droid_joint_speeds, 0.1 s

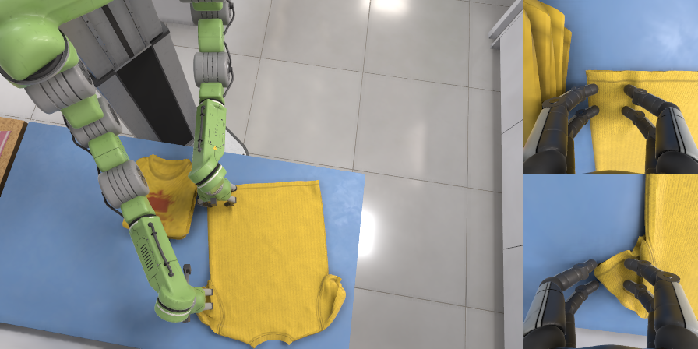R joints 16 8 58 29 40 -117 -26, 562 -332 816, 0 0 -100, 64 76 1, 38, tips 18 -27 146, 18 27 147, -18 27 147, -18 -27 147. L joints -43 -19 74 44 43 -124 -44, 384 -84 816, 0 0 -100, 65 76 0, 35, tips 19 25 146, 18 -26 147, -18 -25 147, -18 25 147. Torso joints 689. Base. Camera 696 -181 2000, -22 20 -95, 68 73 -1

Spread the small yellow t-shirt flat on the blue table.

[0.00, -0.01, 0.01, 0.00, 0.00, 0.00, 0.00, 0.76, 0.000, 0.021, 0.000, 0.000, -0.030, -0.003, 0.000, -0.030, -0.003, 0.000, 0.026, 0.000, 0.02, -0.02, 0.02, 0.01, 0.01, -0.02, 0.00, 0.79, 0.000, -0.027, 0.000, 0.000, 0.022, -0.001, 0.000, 0.024, -0.001, 0.000, -0.034, -0.003, 0.000, 0.000, 0.000, 0.00]
